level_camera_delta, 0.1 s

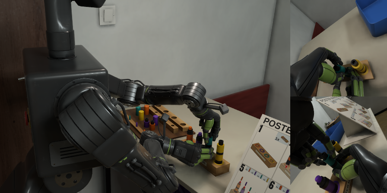R 239 583 991, 80 28 54, 56 0 -83, 17, tips 15 30 125, 22 62 125, 8 61 125, -10 43 56, -22 41 51. L 243 540 993, 0 100 0, -67 0 -74, 19, tips 15 -30 124, 24 -63 126, 6 -65 126, -10 -40 66, -22 -39 59. Base. Camera 1405, 1 36 93, 100 -2 0

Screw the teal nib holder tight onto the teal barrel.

R501500500500500500485t504530488i498486495m497484492r500500500l501500501 L500501499500544501483t501485496i499504498m500507497r500500497l501500497 B500500500
